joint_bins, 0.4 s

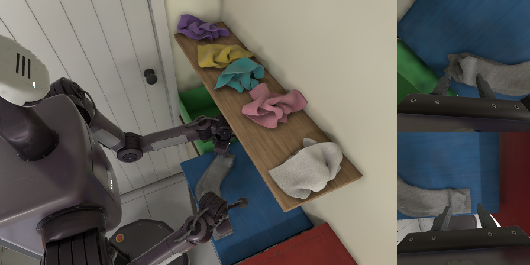R joints -11 0 -8 119 -22 -98 29, 409 -148 891, 18 0 -98, 0 -100 0, 56. L joints 19 -4 -8 80 -9 -96 -27, 550 132 855, 5 -1 -100, -71 -71 -3, 53. Torso joints 805. Base. Camera 261 -399 1800, 19 58 -79, 93 -37 -5

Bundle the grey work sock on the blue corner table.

128 128 128 128 128 128 128 130 140 124 138 98 114 132 105 124 128 128 128 128
